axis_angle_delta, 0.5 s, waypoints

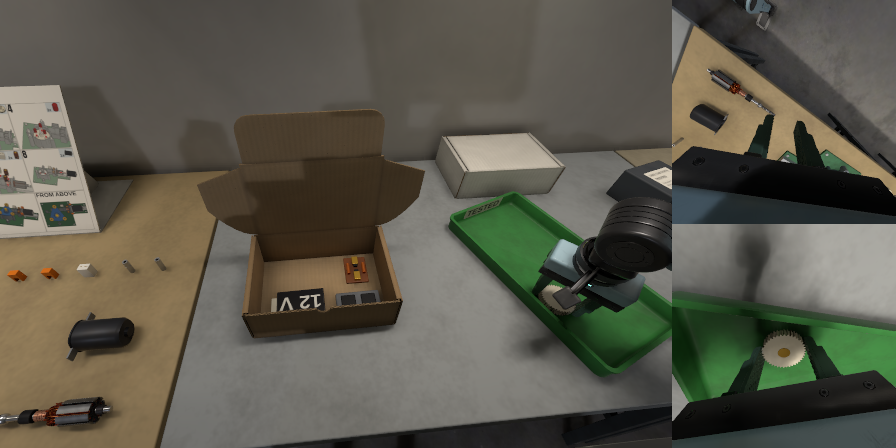R 420 -430 18, 13 -14 -98, 73 68 0, 56. L 252 473 170, 1 1 -100, -42 91 0, 30. Base. Head -5 46. Camera 178 -7 498, 69 -6 -72, -9 -100 0

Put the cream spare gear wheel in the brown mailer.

right position: 0.0 0.0 3.2; rotation: 0.92 -0.39 0.06 0.2; gripper: 4.5
left position: 0.0 0.0 0.0
base: 0.0 0.0 0.0
